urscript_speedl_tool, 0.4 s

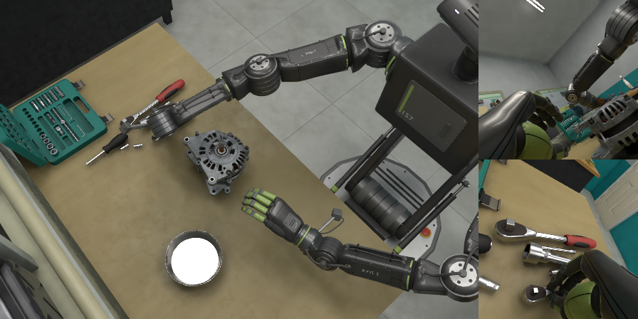R -235 1198 743, 1 100 -2, -14 2 99, 0, tips 16 42 123, 25 57 126, 5 44 121, -10 43 55, -22 42 50. L 35 1095 464, -72 49 49, 40 87 -28, 29, tips 15 -34 125, 21 -78 125, 4 -78 126, -12 -78 122, -30 -79 109. Camera 1968, -1 88 47, 100 1 0

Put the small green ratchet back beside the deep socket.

speedl(in_tool([0.000, 0.002, 0.003, 0.00, 0.00, 0.00]), a=5) # right
rq_move(255) # right
set_thumb([0.003, 0.029, -0.018]) # right
set_index([-0.003, -0.015, -0.008]) # right
set_middle([-0.001, -0.015, -0.009]) # right
set_ring([0.000, 0.000, 0.000]) # right
set_little([0.000, 0.000, 0.000]) # right
speedl(in_tool([0.000, 0.000, 0.000, 0.00, 0.00, 0.00]), a=5) # left
rq_move(180) # left
set_thumb([0.000, 0.000, 0.000]) # left
set_index([0.000, 0.000, 0.000]) # left
set_middle([0.000, 0.000, 0.000]) # left
set_ring([0.000, 0.000, 0.000]) # left
set_little([0.000, 0.000, 0.000]) # left
